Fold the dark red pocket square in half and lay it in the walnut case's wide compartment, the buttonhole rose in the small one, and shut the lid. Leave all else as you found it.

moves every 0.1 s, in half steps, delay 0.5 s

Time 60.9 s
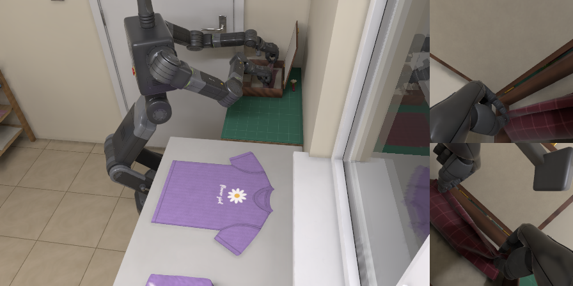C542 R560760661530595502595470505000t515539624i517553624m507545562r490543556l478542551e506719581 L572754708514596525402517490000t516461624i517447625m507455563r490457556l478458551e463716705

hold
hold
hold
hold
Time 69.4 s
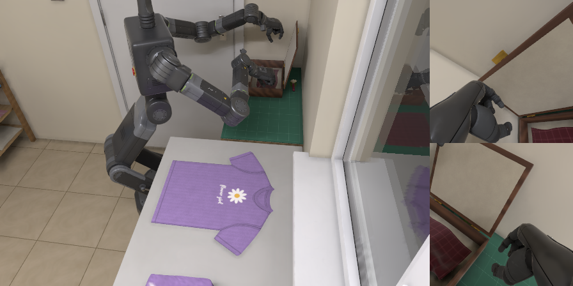C542 R558744635519595525598480502013t515527624i515566625m507543574r490540566l479539559e512718545 L573708691518595525406524475018t515476625i516430626m506456574r490460566l479461559e476701702

R564540501514500504500e502504516 L557490480
R555536508512500501500e505504525 L548504487
R545526509508500501500 L537504490e514464469
R523514507504500500500 L519502496e508474487
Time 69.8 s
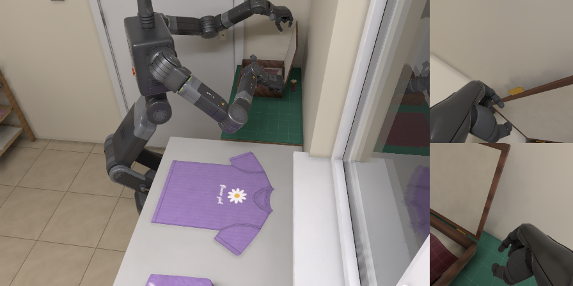C542 R569747626516591538599483499013t515527624i515566625m507543574r490540566l479539559e509717534 L583690684527593526411534469018t515476625i516430626m506456574r490460566l479461559e485691693

R506502505 L504498500
hold
hold
hold
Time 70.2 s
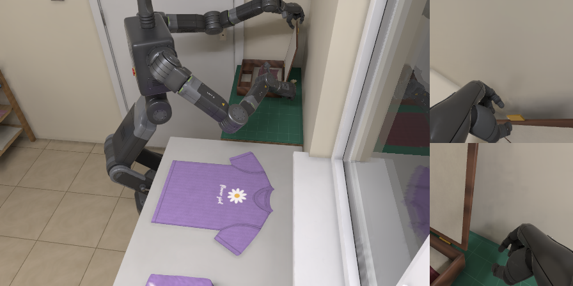C542 R582755625513587548599486498013t515527624i515566625m507543574r490540566l479539559e510717535 L595686679529592527413537467018t515476625i516430626m506456574r490460566l479461559e491681682

hold
R498498504 L498500504
hold
R498498504
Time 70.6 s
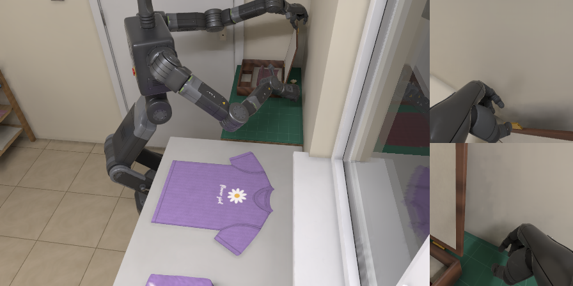C542 R586757626513586550599486498013t515527624i515566625m507543574r490540566l479539559e510717537 L598686678529592527413537467018t515476625i516430626m506456574r490460566l479461559e491677680

L496498502
hold
hold
L492518503498500498500
L485536504
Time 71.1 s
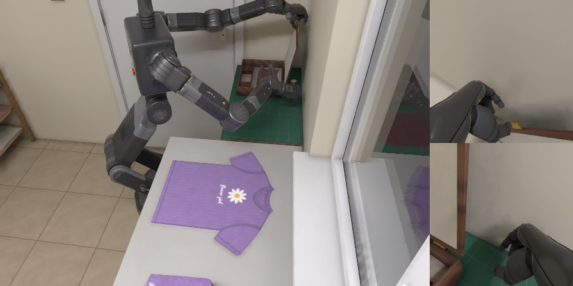C542 R586757627513586549599486498013t515527624i515566625m507543574r490540566l479539559e510718537 L599687679529592527413537467018t515476625i516430626m506456574r490460566l479461559e491678681

L475544509
R500496504 L463536510
R499496506 L436522513
R499498510 L416504515
R501498512 L405498518i499501500
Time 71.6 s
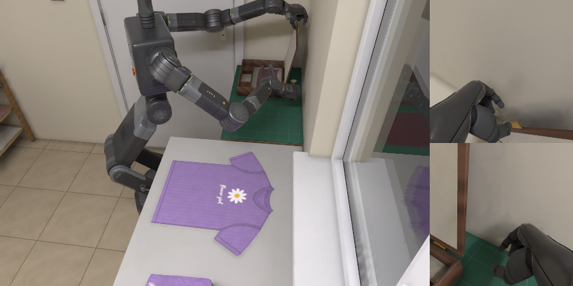C542 R586757627513586549599486497013t515527624i515566625m507543574r490540566l479539559e510718538 L598688679530592527413538467018t515476625i516430626m506456574r490460566l479461559e491679681

R502498516 L403504517
R504500523 L405514518e449540557
R505502529 L407520518
R508500539 L409526522500500500500
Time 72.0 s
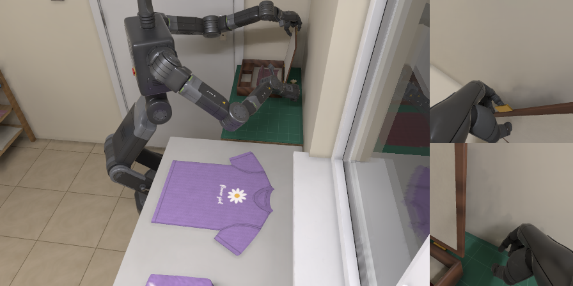C542 R586757627513586550599486497013t515527624i515566625m507543574r490540566l479539559e510718538 L590696680530592526414538467018t515476625i516430626m506456574r490460566l479461559e486690689

R511502549500500498500 L411530522500500496500
R515502564 L413538522503500490500
R516504572 L417546521506500485500
R518502576500500498500 L424556516506500483500
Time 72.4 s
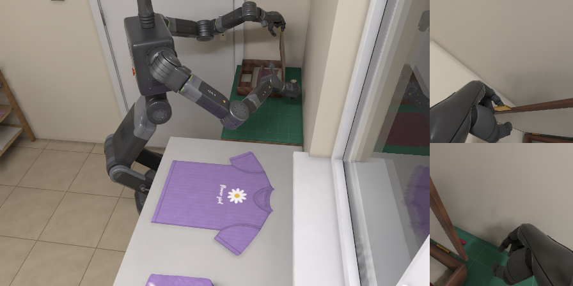C542 R587758631513586549599486498013t515527624i515566625m507543574r490540566l479539559e511718542 L571697684531591526414539467018t515476625i515430626m506456574r490460566l479461559e476700702

R518504574 L428562512506500485500t500499500e408538534
R515502562 L443558508505500489500e423526526
R511502546 L457548505505500491500t500498500
R506500521 L476526499t500498499
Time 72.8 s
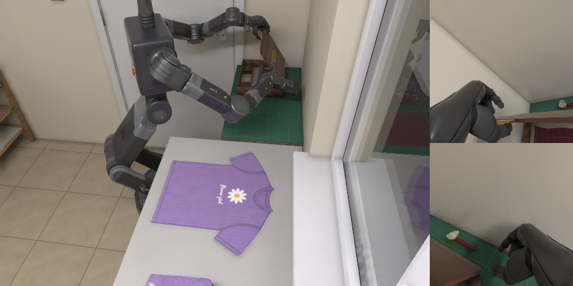C542 R589759641513586550599486498013t515527624i515566625m507543574r490540566l479539559e512718553 L553704688535590527415542468018t515477625i515431626m506456574r490460566l479461559e462710712

hold
R500498496 Lt500498499
hold
hold
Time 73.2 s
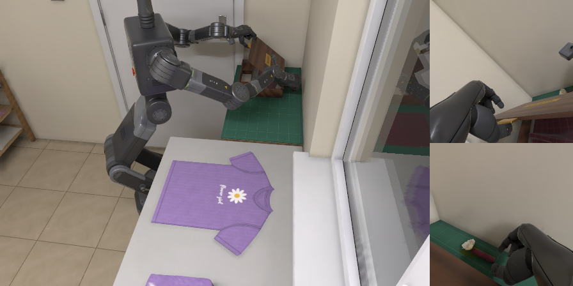C542 R593760657513586550599486498013t515527624i515566625m507543574r490540566l479539559e513714571 L538716692545584531421553470018t515477625i515431626m506456574r490460566l479461559e443718719

Lt501498500
hold
R498496496 L500496496
hold
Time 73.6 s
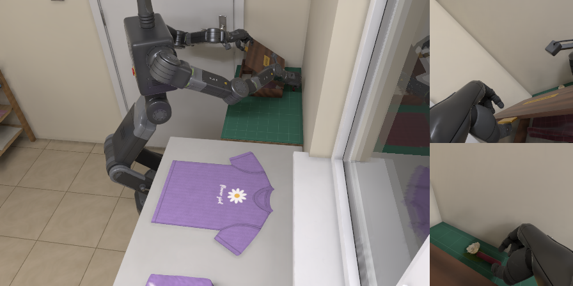C542 R594760659514586550599485498013t515527624i515566625m507543574r490540566l479539559e513712575 L536720692546583532422555471017t514476624i515431626m506456574r490460566l479461559e438720720

hold
Lt501499500
hold
R500504498
R502516500
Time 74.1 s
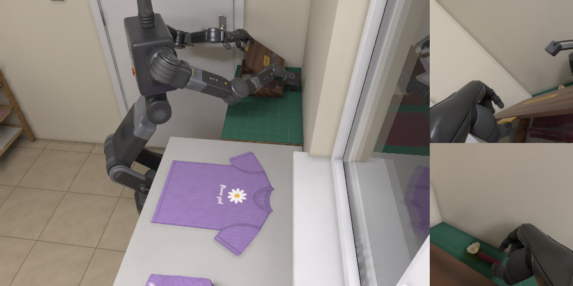C542 R594760659514586550599485498013t515527624i515566625m507543574r490540566l479539559e513713575 L536720692546583532422555470017t515475624i515431626m506456574r490460566l479461559e439720720

R504524502
R506526505
R506526503
R504526502502500500500e497486530
R504518500e499486524
hold
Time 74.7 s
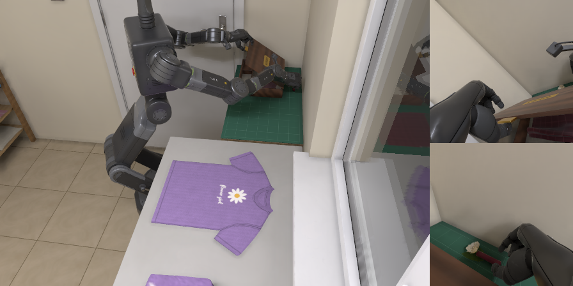C542 R595762659514586549599485498013t515527624i515566625m507543574r490540566l479539559e513713576 L536720692546583532422555471017t515476624i515431626m506456574r490460566l479461559e439720720

hold
hold
hold
Rt499505500i500496500
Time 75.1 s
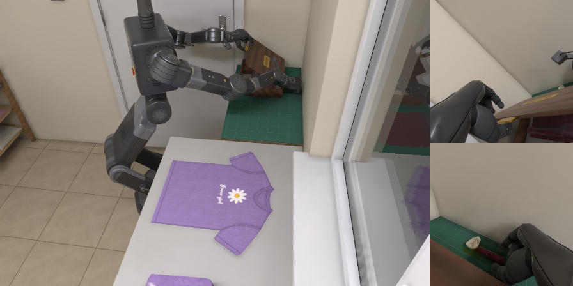C542 R596768661513586550599486498013t515527624i515566625m507543574r490540566l479539559e511711582 L536720692546583532422555470017t515476624i515431626m506456574r490460566l479461559e439720720

hold
Ri500495500
Rt499506500i500495500
Rt499506500i500495500
Rt499506499i501495500
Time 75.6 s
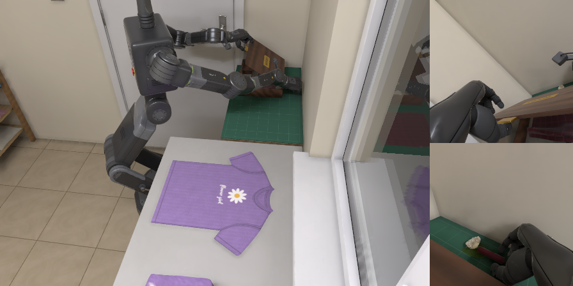C542 R596768661513585550599486498013t516527624i515566625m507543574r490540566l479539559e512710583 L536720692546583532422555471017t515476624i515431626m506456574r490460566l479461559e439720720

Rt499507499i501495500
Rt499503499i500499500
Rt499509497i501493497r500500499
Rt500515495i502487495m500500497r500500497l500500497
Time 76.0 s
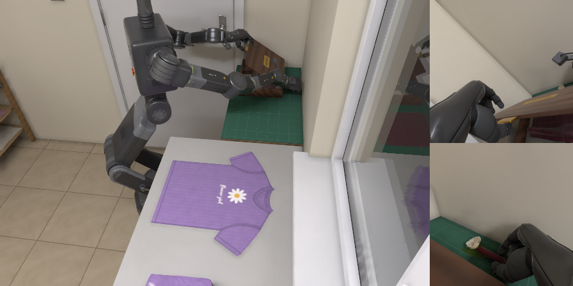C542 R596768661513585550599486498007t516530625i515561626m507543574r490540566l479539559e512710583 L536720692546583532422555471017t515476624i515431626m506456574r490460566l479461559e439720720

Rt500519493i503483493
Rt500518494m500500497r500500497
Rm500500497r500500497l501501498
Rm500500497r500500497l501501498
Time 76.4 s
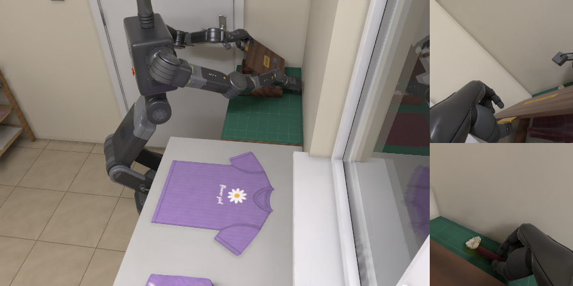C542 R596768661514585550599486498004t517532625i516558626m507543574r490540566l479539559e512710584 L536720692546583532422555470017t515476624i515431626m506456574r490460566l479461559e439720720

Rm500500497r500500497l501501498
Rm500500497r500500497l500500498
hold
R497492494m500500497r500501497l500500498 L498496496
R495474489 L498496496500498500500
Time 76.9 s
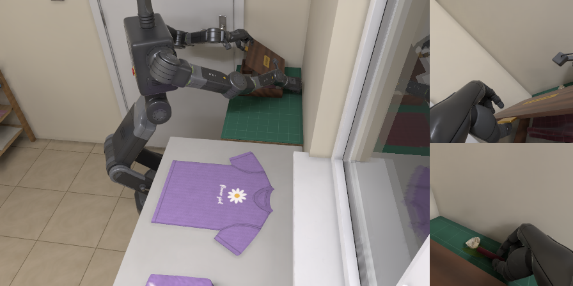C542 R596769661514585550599486498000t517535624i516556625m507544570r490540562l479540556e511710584 L536720692546583532422555470017t515476624i515431626m506456574r490460566l479461559e439720720

R491462477t501513496i502488495m500500497l500501498 L501494494
R485462458t501507498i501493498m500501498r499501499 L501494494
R480470441i501494498 L500494496
R479476435t502509497i501493497r499501499 L500494496
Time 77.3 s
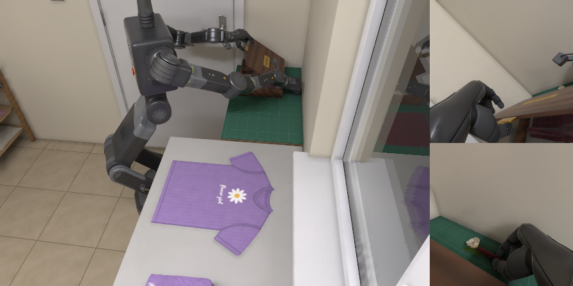C542 R596769661514585550599486498000t517536624i516556625m507544566r490540559l479540553e511710584 L536720692546583532422555470017t515476624i515431626m506456574r490460566l479461559e439720720

R479480433t503510497i502490496r500502499e503510416 L500494498
R481482437t503512496i502489496e501504422 L500494498
R485488452t503514495i502487495
R493492475t503515494i502486494 L500496498
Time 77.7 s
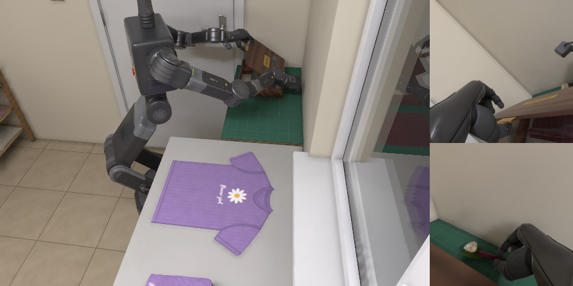C542 R594762655514586550599485497000t515536624i516556625m507544563r490541557l478541551e513713572 L536719691546583532422555470017t515476624i515431626m506456574r490460566l479461559e440720719

Rt503513496i502488496
Rt502507498i501493498m500500499 Lt500499501
Rt502505499i501495499
R494494485i501495498m499500500 L502494498500500502500t500499500
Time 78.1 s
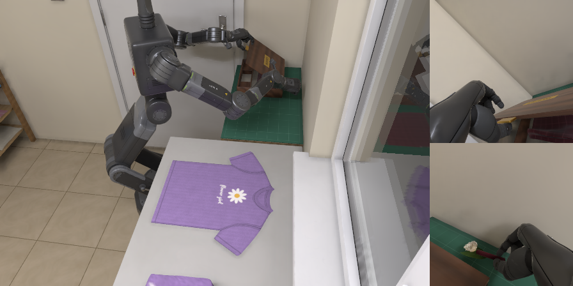C542 R590759642514585550599485497000t515536624i517555625m507545563r490543556l478541551e514716555 L536719691546583532422555470017t515476624i515431626m506456574r490460566l479461559e440720719

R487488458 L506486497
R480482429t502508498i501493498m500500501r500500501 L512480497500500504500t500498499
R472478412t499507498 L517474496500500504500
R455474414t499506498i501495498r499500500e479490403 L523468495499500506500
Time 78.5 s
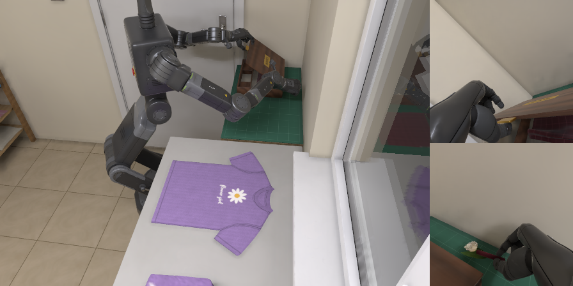C542 R590758640514585550599485498000t516536624i516556625m507545563r490543556l478541551e513716551 L537719691546583532422555470017t515476625i515431626m506456574r490460566l479461559e441720719

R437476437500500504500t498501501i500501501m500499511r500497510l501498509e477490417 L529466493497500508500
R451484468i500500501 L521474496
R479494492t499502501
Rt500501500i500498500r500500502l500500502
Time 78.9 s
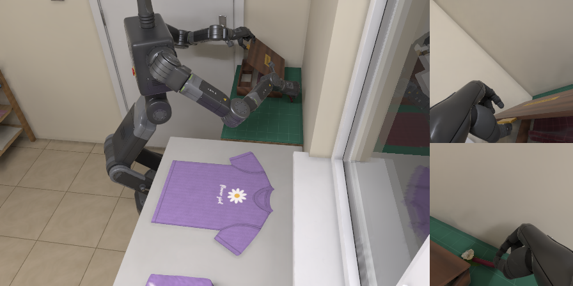C542 R587756630514585550599485498000t517540623i517552624m506545563r490543556l478541551e512717543 L539716691544584532421553470017t515476625i515431626m506456574r490460566l479461559e443719719

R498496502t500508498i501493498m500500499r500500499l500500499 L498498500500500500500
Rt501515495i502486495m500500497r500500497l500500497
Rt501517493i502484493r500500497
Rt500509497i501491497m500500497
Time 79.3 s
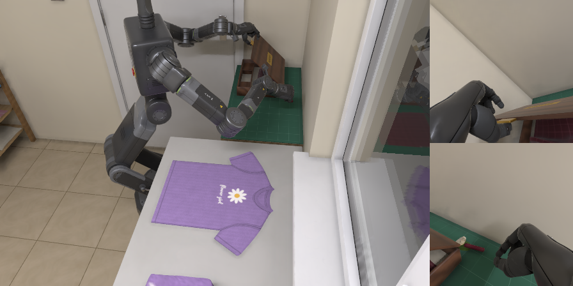C542 R577752619513586550599487497000t516540624i517553625m507543573r490540565l479539559e508715526 L543711690541586531419549469017t515476625i515431626m506456574r490460566l479461559e451716717

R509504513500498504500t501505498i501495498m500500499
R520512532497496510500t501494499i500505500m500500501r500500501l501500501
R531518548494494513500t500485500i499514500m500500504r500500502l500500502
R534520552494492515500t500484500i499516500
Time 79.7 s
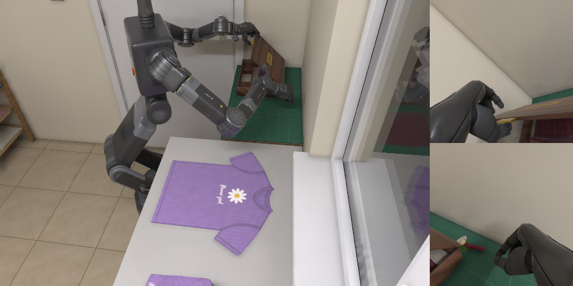C542 R577752619513586550599487498000t515542624i517552625m507544572r490540564l479539558e508715526 L543711690540586531419549469017t515475624i515431626m506456574r490460566l479461559e451716716

R534522552494492515500r500500502l500500502
R535522550496494516500t500495500i499505500
R528526541497494512500 Lt501499500
R519528528497496508500
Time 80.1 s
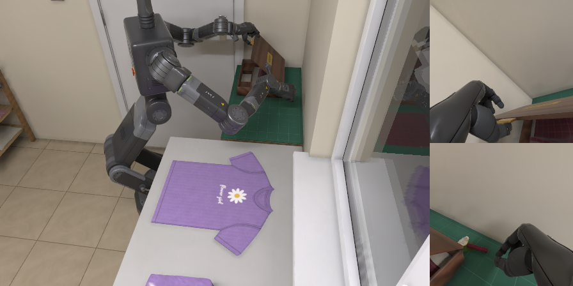C542 R580754623507587549600492500000t515540624i517554625m507544571r490540564l479539557e510715530 L543711690541586531419549469017t515475624i515431626m506456574r490460566l479461559e451716716

R508530515
R503528506 Lt501499499
R500528502
R500524502
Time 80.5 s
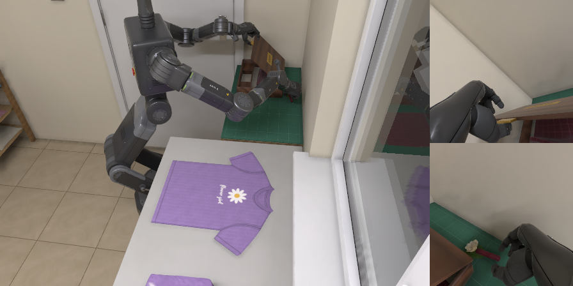C542 R587760634494589546600504505016t515526624i515568625m507544574r490540566l479539560e516712546 L543711690541586531419549469017t515475624i515431626m506456574r490460566l479461559e451716716

R500516502t500501500
hold
hold
hold
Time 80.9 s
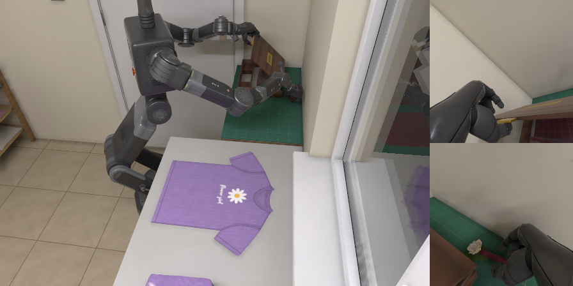C542 R589766638491589545600506507016t515525624i515568625m507544574r490540566l479539560e517712555 L543711690541586531419549469017t515475624i515431626m506456574r490460566l479461559e451716716

Rt500504500i500497500
Lt499500501
hold
Rt500503500i500497500
Rt500503500i500497500
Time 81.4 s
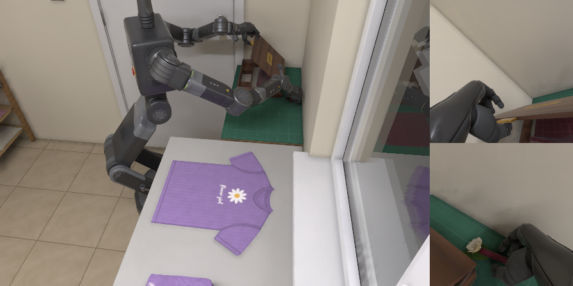C542 R590769638492589545600506507014t515526624i515567625m507544574r490540566l479539560e516713557 L543711690541586531419549469017t516476624i515431626m506456574r490460566l479461559e451716716

Rt500503500i500496500 Lt500498500
Rt499503500i500496500
Rt499503500i500495500
Rt500503501i501494500 Lt501498499
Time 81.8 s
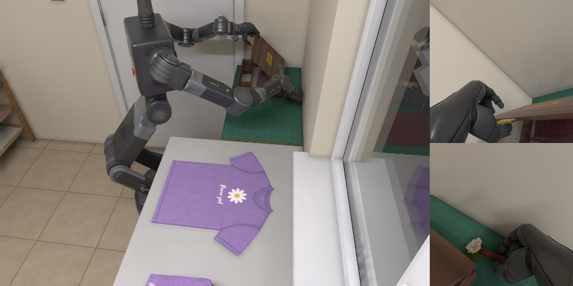C542 R590769638492589545600505506010t515530624i515566625m507544574r490540566l479539560e516713557 L543711690541586531419549469018t515477625i515431626m506456574r490460566l479461559e451716716

Rt500503500i501493499
Rt500504500i501492499 Lt501498499
Rt500505499i500492499
Rt500503499i500494498
